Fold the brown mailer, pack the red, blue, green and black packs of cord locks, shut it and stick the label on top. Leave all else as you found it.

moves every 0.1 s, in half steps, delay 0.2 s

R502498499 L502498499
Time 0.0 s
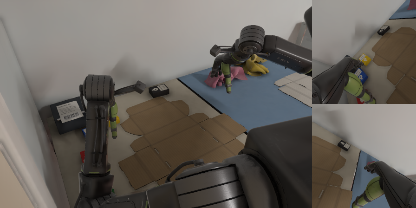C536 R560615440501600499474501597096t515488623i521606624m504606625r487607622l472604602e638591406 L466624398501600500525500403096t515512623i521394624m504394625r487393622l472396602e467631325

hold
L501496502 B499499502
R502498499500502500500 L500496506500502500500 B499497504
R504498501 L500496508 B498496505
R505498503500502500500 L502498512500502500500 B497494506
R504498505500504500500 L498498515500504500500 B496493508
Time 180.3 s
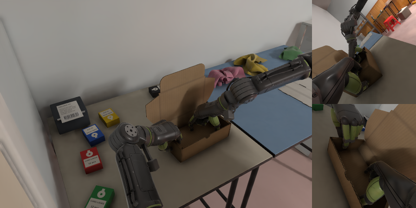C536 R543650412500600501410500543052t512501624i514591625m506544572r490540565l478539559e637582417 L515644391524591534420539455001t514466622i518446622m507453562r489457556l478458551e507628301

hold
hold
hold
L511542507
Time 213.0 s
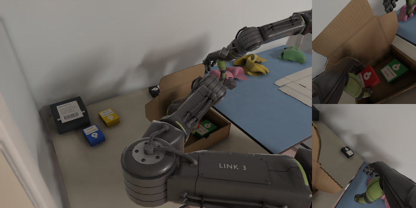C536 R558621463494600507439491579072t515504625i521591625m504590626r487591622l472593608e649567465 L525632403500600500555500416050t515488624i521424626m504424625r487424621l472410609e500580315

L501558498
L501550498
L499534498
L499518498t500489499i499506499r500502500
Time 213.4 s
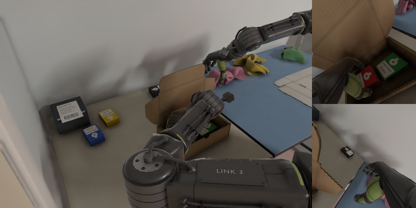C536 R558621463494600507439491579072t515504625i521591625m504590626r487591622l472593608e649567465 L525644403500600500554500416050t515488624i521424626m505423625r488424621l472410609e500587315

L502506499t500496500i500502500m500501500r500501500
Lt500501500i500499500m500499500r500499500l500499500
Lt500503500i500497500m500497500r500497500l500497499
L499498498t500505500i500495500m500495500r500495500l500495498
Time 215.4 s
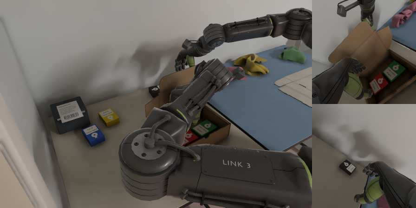C536 R527623474487599498451496587072t515504625i521591625m504590626r487591622l472593608e625569461 L527616402493600501542503409063t515492625i521414626m504414625r488414622l473415610e500574313

R419548529492512509500e416542453 L508398493500528513500
R425546527494512508500 L501402498500528513500t500502500i500498500m500499500r500498500l499496499
R444534521496510507500 L479424506500528513500
R464520513497506505500 L453444517500530515500
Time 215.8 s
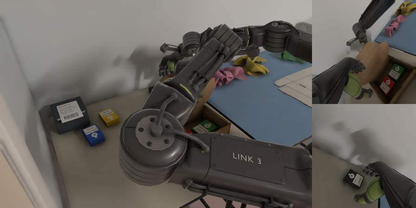C536 R509633481481598492459499591072t515504625i521591625m504590626r487591622l472593608e607577453 L528594401484599503522506403063t515492625i521414626m504414625r488413622l473416610e501562311

R483508507 L429462526498532515500
R496502501 L415472530498534515500
L410478534501534516500
L408478535501534516500e500508519
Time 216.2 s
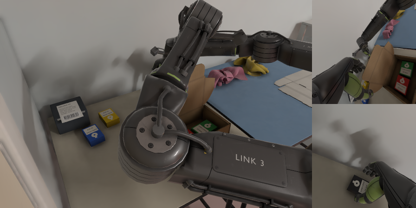C536 R502637483478597491463500593072t515504625i521591625m504590626r487591622l472593608e596582444 L516583405475597507499507400066t515494625i521412626m504413625r488412622l472411609e502560310

L408476535499534517500e502506527
L409480532501534518500e502506535
L418496525501530516500
L428516518500524515500t500502500i500499500m500498500r500499500l500498499
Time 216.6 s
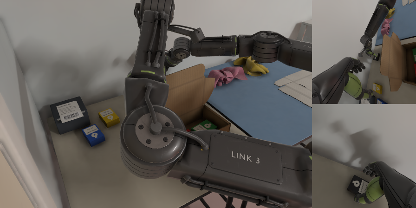C536 R502638483478597491463500593072t515504625i521591625m504590626r487591622l472593608e597583444 L496579414467593514474505404066t515494625i521412626m504413625r488412622l472410609e501562313

L444548507501518510500
L455576497500512508500
L461592489500508506500
L465594488499508504500e494548481
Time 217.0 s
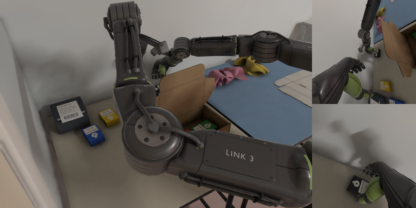C536 R502638483478597491463500593072t515504625i521591625m504590626r487591622l472593608e597583445 L481585417463591520458503409069t515495625i521412626m504411625r488411622l473412609e501566318

L467596489499508504500
L467594489499508504500
L467592489501508504500
L468586491501506504500
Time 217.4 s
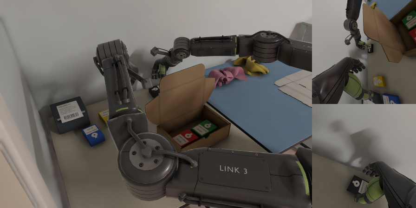C536 R502637483478597492463500593072t515504625i521591625m504590626r487591622l472593608e597582445 L473606415461589522452501412069t515496625i521412626m504411625r488411622l473412610e500577315

L477570492499504504500
L486544496501504502500
L495520497
hold
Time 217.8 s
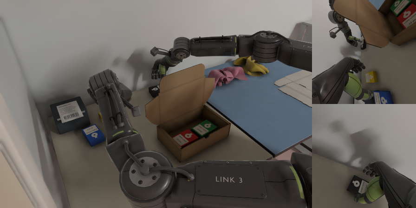C536 R502638483478597491463500593072t515504625i521591625m504590626r487591622l472593608e597583445 L466624414460588524448500414069t515496625i521412626m504411625r488411622l473412610e500587314

hold
hold
hold
R502510499
R502524499
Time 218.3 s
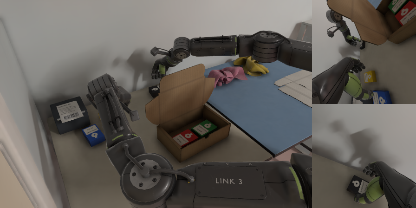C536 R502637483478597491463500593072t515504625i521591625m504590626r487591622l472593608e597582445 L466625413460588525448501415069t515496625i521412626m504411625r488411622l473412610e500589314

R502538499
R500542500
R501534498
R502518499501498502500
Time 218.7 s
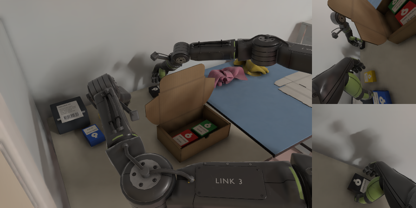C536 R502644483478597491463500593072t515504625i521591625m504590626r487591622l472593608e596585444 L466625413460588525448501415069t515496625i521412626m504411625r488411622l473412610e500588314

R504506499
R504500501
hold
Rt500503500i500495500m500495500r500495500l500495501
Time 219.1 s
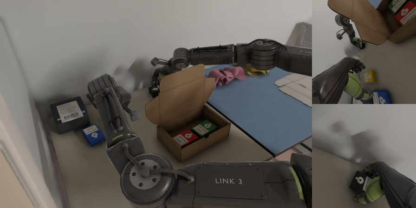C536 R502648483478597491462500592072t515504625i521591625m504590626r487591622l472593608e595589443 L466625414460588525448501415069t515496625i521412626m504411625r488411622l473412610e500588314

hold
Rt500503500i500495500m500495500r500495500l500494501
Rt500503500i500495500m500495500r500495500l500494500
Rt500503500i500495500m500495500r500495500
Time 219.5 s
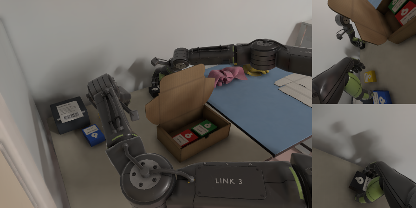C536 R502648483478597491462499593065t515506625i521586625m504586626r487587622l472588609e595589443 L466625413460588525448501415069t515496625i521412626m504411625r488411622l473412610e500588314

Rt500503500i500495500m500495500r500495500l500496500
Rt500503500i500495500m500495500r500495500l500495500
Rt500503500i500495500m500494500r500495500l500495500
Rt500504500i500495500m500494500r500495500l500495500
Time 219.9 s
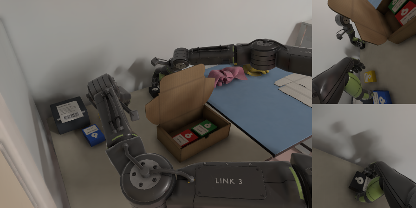C536 R501648483478597491462499593056t515509625i521580625m504580626r487581622l472581609e595589443 L466625413460588525448501415069t515496625i521412626m504411625r488411622l473412610e500588314

Rt500499500i500498500m500500499r500495500l500495500
Rt500505499m500499499r500495500l500497500
Rt500511499i500497499m500499499r500499500
Rt500515499i500494499m500497500r500498500
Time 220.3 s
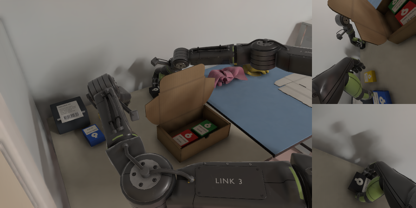C536 R501648483478597491462499593053t515509625i521577626m504577625r487575622l472574609e595589443 L466625413460588525448501415069t515496625i521412626m504411625r488411622l473412610e500588314

Rt500513499r500497499l501499500
Rt500514499i500491499m500494499
Rt499514499
Ri500492499m500495499l500499500
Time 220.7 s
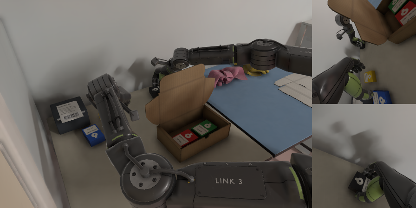C536 R501648483478597491462499593050t516511624i521576625m504576625r487575622l472574609e595589443 L466625413460588525448501415069t515496625i521412626m504411625r488411622l473412610e500588314

R504494499m500496499
R506482498
R510468497
R529458491
R551460482500498500500e558464553
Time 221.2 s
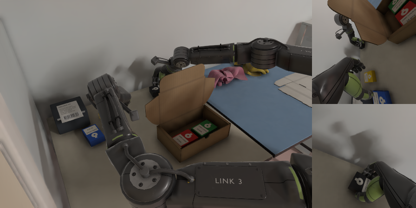C536 R502646483477597491462499593050t516510625i521575625m504575625r487574621l472574609e596588443 L466625414460588525448501415069t515496625i521412626m504411625r488411622l473412610e500588314

R576470476e584466562
R595484469498496499500e596474560
R603490466498496499500e599480551
R605492466500496500500
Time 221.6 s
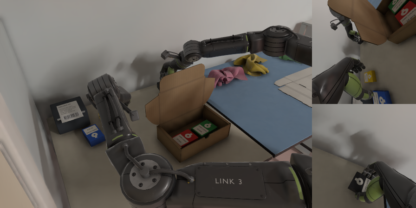C536 R514639479477597491461499592050t516510625i521575625m504575625r487574621l472574609e608581453 L466625413460588525448501415069t515496625i521412626m504411625r488411622l473412610e500589314

R606494463500494500500
R606494463
R606492465498496499500e593490517
R606492465498494499500 Le500492500
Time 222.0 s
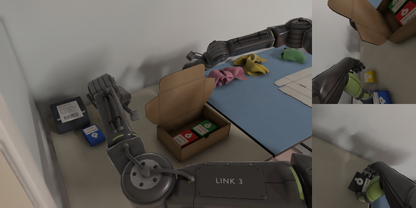C536 R536637472477597491458499591050t516510625i521575625m504575625r487574621l472574609e630578463 L466625414460588525448501415069t515496625i521412626m504411625r488411622l473412610e500589314

R606492463499494498500
R601492463499496498500
R590494453499496498500 L501500498
R575492439499494498500
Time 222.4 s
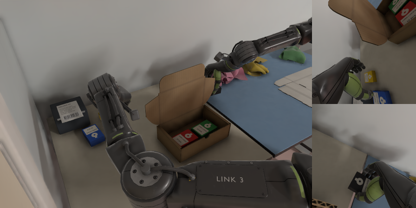C536 R558636464478597490455499589050t516510625i521575625m504575625r487574621l472574609e651576466 L466625414460588525448501415069t515496625i521412626m504411625r488411622l473412610e500587314

R551492420
R529492403499496498500
R514492395499496498500e458494507
R506490396500496500500e435488505
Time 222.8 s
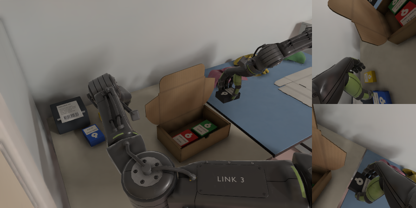C536 R572634450478597489453499588050t516510625i521575625m504575625r487574621l472574609e664577464 L466625414460588525448500415069t515496625i521412626m504411625r488411622l473412610e500588314

R482490407500494500500e411488502
R457490421
R430492436499496498500t498515498i500493499r501498500l499499500
R410488446500496500500
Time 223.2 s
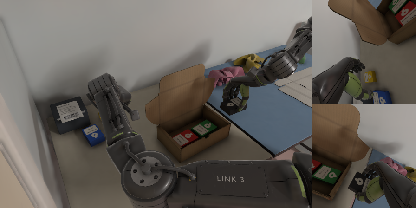C536 R570632429479597489450499587050t516510625i521575625m504575625r487574621l472574609e650575465 L466625413460588525448501415069t515496625i521412626m504411625r488411622l473412610e500587314

R406488452498494501500e392492468
R409490455e403492465
R428490464e425496469
R452492473501498502500e451500477
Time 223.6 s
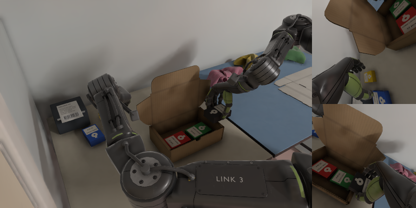C536 R548631417480597487447500585050t515510624i521575625m504575625r488575622l471574609e621574460 L466625413460588525448501415069t515496625i521412626m504411625r488411622l473412610e500587314

R478494488501498502500e478498488
hold
R502498501
hold
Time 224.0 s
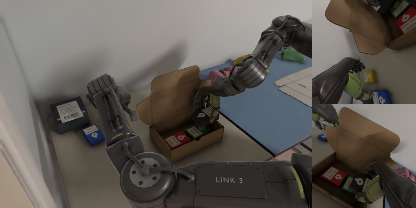C536 R541630413480597487446500584050t515510624i521575625m504575625r488575622l471574609e614574456 L466625413460588525448501415069t515496625i521412626m504411625r488411622l473412610e500587314

Rt500515499l501498500
hold
R497498497
R488500493500504500500
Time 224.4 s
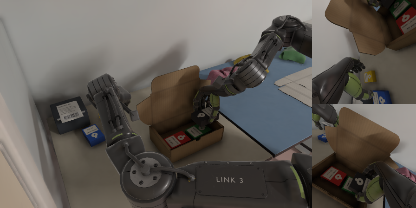C536 R541630413480597487446500584050t515510624i521575625m504575625r488575622l472574609e614574456 L466625413460588525448501415069t515496625i521412626m504411625r488411622l473412610e500587314

R478510490500508500500
R475524487500508500500
R480536489500506500500
R490540495500504500500
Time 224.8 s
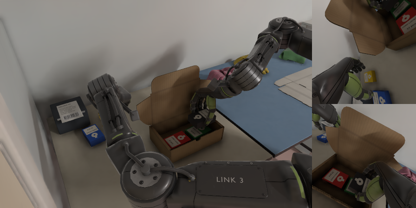C536 R538632412479597488449500586050t515510624i521575625m504575625r488574622l472573609e610575455 L466625413460588525448501415069t515496625i521412626m504411625r488411622l473412610e500587314

R498534499
R502524501
R504512501t500508500i500497500m500498500r500499500l500499500
Rt500501500i500499500m500499500r500499500l500499500
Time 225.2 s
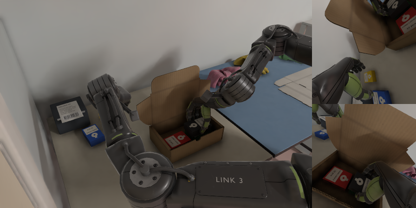C536 R535640411479597488451500587050t515510624i521575625m504575625r488574622l472573609e606580452 L466625413460588525448501415069t515496625i521412626m504411625r488411622l473412610e500587314

Rt500498500i500502500m500502500r500502500l500502500
Rt500496500i500504500m500504500r500504500l500504500
Rt499494500i500510500m500511500r500511500l500513500
Rt499496500r500510500
Rt500501500m500506500l501507500
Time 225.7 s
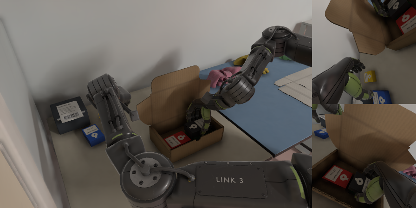C536 R535641411479597488451500587055t516507624i521577625m504577625r488576622l472575609e606581452 L466625413460588525448501415069t515496625i521412626m504411625r488411622l473412610e500587314

Rt500504500l500503500
Rl500502500
hold
hold
R502484499e498486501 L501498502
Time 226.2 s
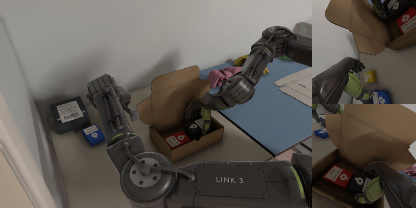C536 R535641411479597488451500587064t515507625i521586625m504586625r488586622l472588609e606581452 L466625413460588525448501415069t515496625i521412626m504411625r488411622l473412610e500587314

R504468501 L498500507498498501500
R518454505502502499500 L493502511498498499500
R537450512506502498500 L490504514499498496500
R560458517511504496500 L490504516499498496500
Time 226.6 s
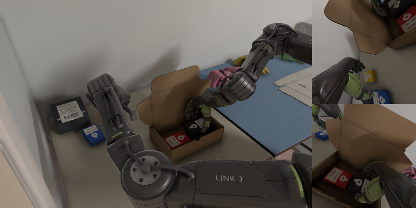C536 R536637411479597488451500587063t515507625i521586625m504586625r488586622l472588609e607579452 L465626414460589524448500414069t515496625i521412626m504411625r488411622l473412610e500587315

R576468523514504498500t500498500i500502500m500502500r500502500l500502499e537468520 L489506518497496497500
R584476529515506495500 L487504519
R585478537517506495500t500499500 L488504516499496498500
R574484549517506495500 L488504516499496496500
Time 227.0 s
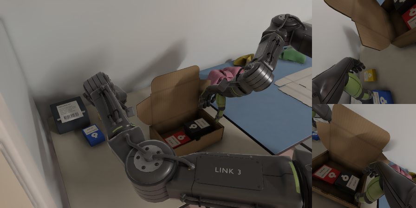C536 R551628416481598499454492589066t515506625i521587625m504587625r488588622l473590609e615571457 L462628418462590522450500413069t515496625i521412626m504411625r488411622l473412610e502587323

R559490563515506495500t500498500i500502500m500502500r500502500l500501500e564486524 L488506516497496497500
R549494577515506493500l500501500e569486521 L488506516497498497500
R542496583517506493500m500501500 L488506514499498496500
R536496583517506495500 L493504511499498498500
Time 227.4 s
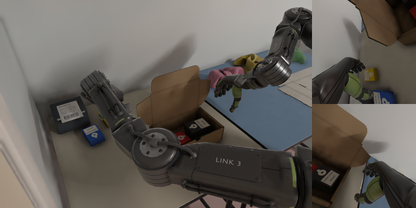C536 R564626428484598510457484589068t515505625i521589625m504589625r488589622l472591608e624569460 L459629421464591519452500412069t515496625i521412626m504411625r488411622l473412610e503587329

R534496577515504495500 L495500506
R526496559511504496500 L498498501500498500500
R518498538508504498500e533496505
R508498519
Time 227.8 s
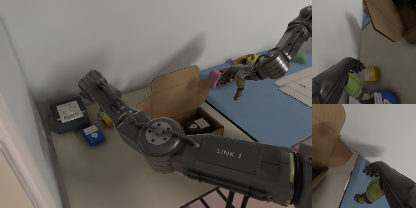C536 R572625445489597521460476588070t515504625i521589625m504589625r488590622l473591608e640568464 L457630424465592518453500412069t515496625i521412626m504411625r488411622l473412610e506587336

hold
hold
hold
hold
hold
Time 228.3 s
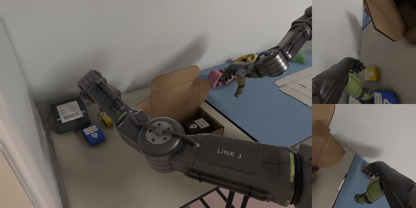C536 R573625449490597523461474588070t515504625i521589625m504589625r488590622l473591608e644568464 L457630424466592518454500411069t515496625i521412626m504411625r488411622l473412610e506586336

hold
R499498498
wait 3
R499498498 L501496496
R497498497500498500500 L500496492 B500500497
R494496495500496500500 L498498486500498500500 B500501494
R492496494501496502500 L496498480500496500500 B501502491
R487498491501496502500 L492498473500494500500 B501503489
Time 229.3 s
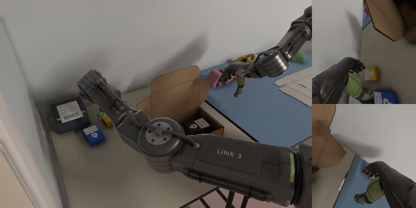C536 R573625449490597523461474588070t515504625i521589625m504589625r488590622l473591608e644568464 L457630423465592518454500411069t515496625i521412626m504411625r488411622l473412610e506586335

R483498491500494500500 L488498468500494500500 B501503486
R483498491500494500500 L489498464500494500500 B501504484
R483498491502492499500 L490496461500494500500 B501504482
R478498490500492500500 L487498458500492500500 B501505480
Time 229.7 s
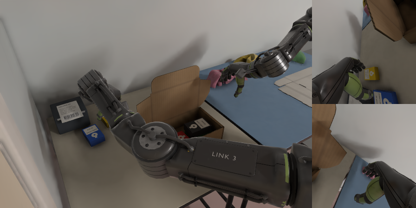C536 R572625449489597523460474588070t515504625i521589625m504589625r488590622l473591608e645568463 L457630423465592518454500411069t515496625i521412626m504411625r488411622l473412610e502587333

R476498489500492500500 L486498454500490500500 B501505478
R476498489500492500500 L485498452500490500500 B501505477
R476498489500490500500 L483498453500492500500e490496453 B501505477
R476498489500490500500 L485496452500492500500 B501505477
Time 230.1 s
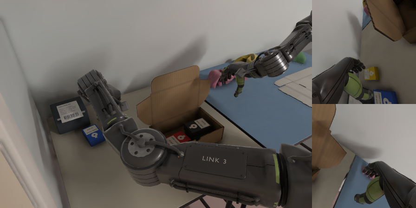C536 R572625449489597524461474588070t515504625i521589625m504589625r488590622l473591608e647568460 L457630423465592518454500411069t515496625i521412626m504411625r488411622l473412610e497588329

R476498489500490500500 L485496452500490500500 B501505477
R476498489500492500500 L486498454500490500500 B501505478
R478498490501492502500e482494497 L487498458500492500500 B502505479
R481498491501492502500 L488496460500494500500 B502504480
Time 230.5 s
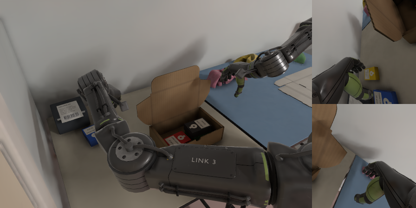C536 R573625449490597524460474588070t515504625i521589625m504589625r488590622l473591608e650567456 L457630423465592518454500411069t515496625i521412626m504411625r488411622l473412610e492588326

R481498493500492500500 L489498464500494500500 B501504482
R485498492500494500500 L490496468500494500500 B500503484
R487498491500494500500 L493496471500494500500 B500503487
R490498495 L495496476500496500500 B501502489
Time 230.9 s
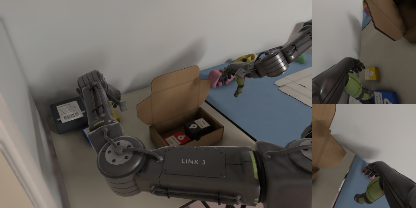C536 R572625449490597524460474588070t515504625i521589625m504589625r488590622l473591608e652567453 L457630423465592518454500411069t515496625i521412626m504411625r488411622l473412610e487588325

R493498498500498500500 L497498484500496500500 B501502492
R498498499500498500500 L498498492 B500501495
R499498498 L501498496
hold
